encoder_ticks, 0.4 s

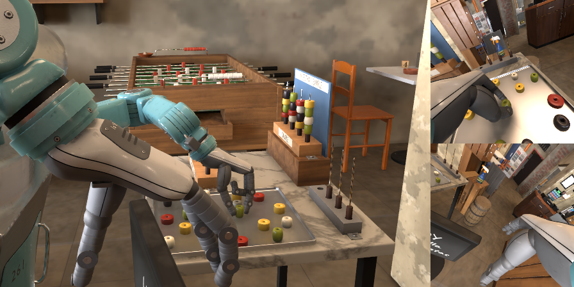R joints 157 79 -84 116 100 -105 39, 431 -369 231, 0 0 -100, 100 0 0, 96, tips 15 -12 123, 21 106 124, 4 106 125. L joints 114 49 -87 122 59 -74 98, 584 135 30, 9 -36 -93, -97 -24 0, 5, tips 15 -30 124, 16 -58 126, 7 -44 66. Torso joints 118. Base. Camera 457 -692 447, 9 95 -31, 100 -9 -1
3837,2944,1095,3371,3185,858,2490,96,15,-12,123,21,106,124,4,106,125,3343,2610,1057,3435,2719,1208,3167,5,15,-30,124,16,-58,126,7,-44,66,118,0,0,2048

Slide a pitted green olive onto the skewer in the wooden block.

3835,2946,1093,3373,3184,861,2490,96,15,-12,123,21,106,124,4,106,125,3429,2699,1111,3432,2864,1177,3054,0,16,-44,120,18,-44,121,7,-44,64,120,0,0,2048
